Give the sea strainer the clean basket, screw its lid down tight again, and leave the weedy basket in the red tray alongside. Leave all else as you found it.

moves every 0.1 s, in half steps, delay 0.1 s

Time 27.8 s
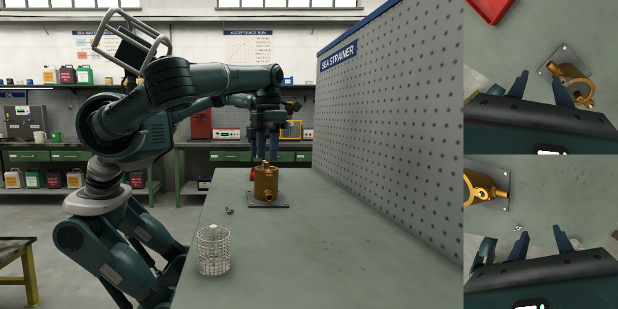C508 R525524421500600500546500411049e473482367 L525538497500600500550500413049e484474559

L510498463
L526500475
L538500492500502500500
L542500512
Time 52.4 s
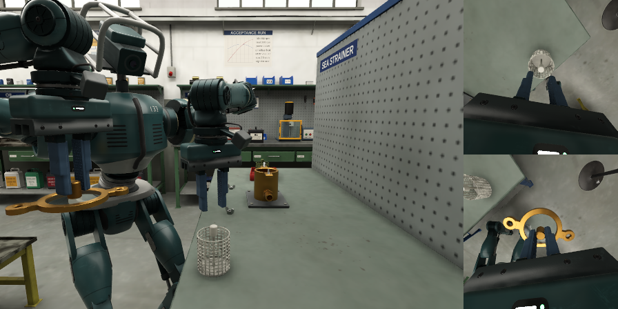C508 R444522337500600500461500408017e370480342 L490541369500600500414500450031e507483442

L500522500
L500536500
L499544498
L500540500
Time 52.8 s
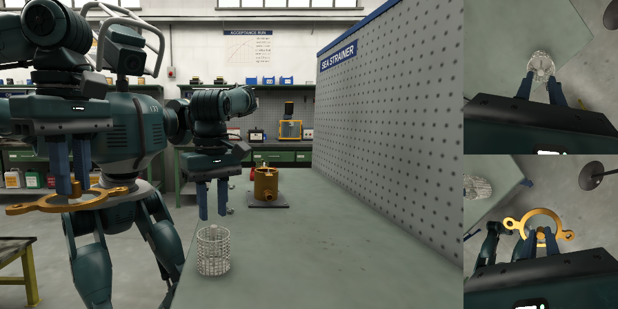C508 R444522337500600500461500408017e370480342 L490547369500600500414500450031e508485442

L498532501
L500526500
L500522500
L500514500
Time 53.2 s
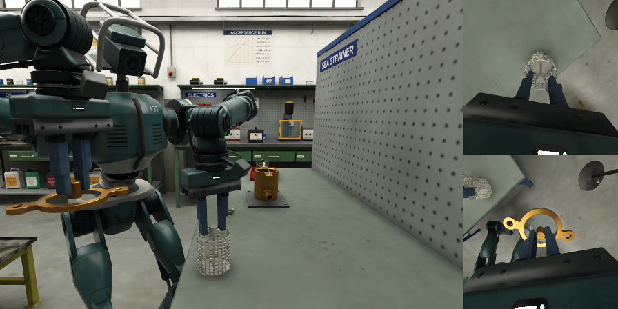C508 R444522337500600500461500408017e370480342 L490554369500600500414500450031e508489441

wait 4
L501498502500500500476
hold
hold
hold
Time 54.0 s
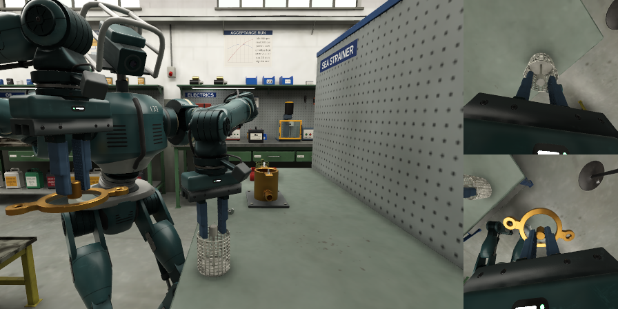C508 R444522337500600500461500408017e370480342 L490555369500600500414500450031e508490441

hold
hold
hold
hold
